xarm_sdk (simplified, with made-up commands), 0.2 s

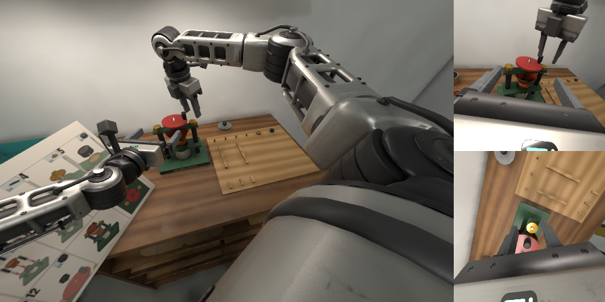R 543 -314 219, 2 -18 -98, -99 -13 0, 47. L 497 -165 222, 63 -76 -17, -77 -64 0, 106. Base. Head -44 44. Camera 99 -57 501, 52 -50 -69, -70 -72 0
right.set_servo_cartesian([542.8, -314.2, 218.6, -180.0, -10.4, -82.7])
right.set_gripper_position(364)
left.set_servo_cartesian([496.9, -164.7, 222.2, 178.6, -80.3, -48.7])
left.set_gripper_position(817)
base.move(0.0, 0.0, 0.0)
head.move(-44.0, 44.0)

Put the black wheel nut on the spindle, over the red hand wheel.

right.set_servo_cartesian([525.6, -359.1, 199.6, -180.0, -10.4, -74.7])
right.set_gripper_position(291)
left.set_servo_cartesian([516.3, -187.7, 216.2, 178.4, -80.2, -48.4])
